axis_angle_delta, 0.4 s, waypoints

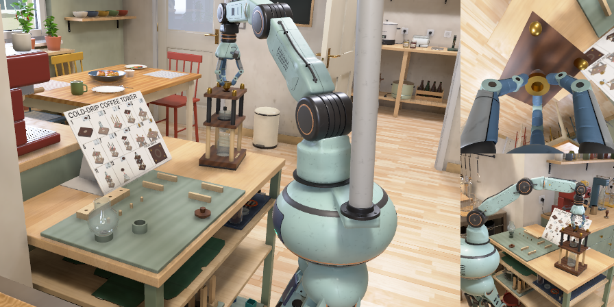R 263 -592 327, 0 0 -100, 99 -16 0, 33, tips 0 -24 146, 21 13 146, -21 12 146. Base. Camera 217 1182 657, 1 -94 -33, -100 -3 4

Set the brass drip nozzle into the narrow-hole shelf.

position: -0.1 0.0 -2.0; gripper: 1.8; thumb: 0.0 2.5 -1.4; index: -3.3 -1.7 -2.2; middle: 3.3 -2.0 -2.4
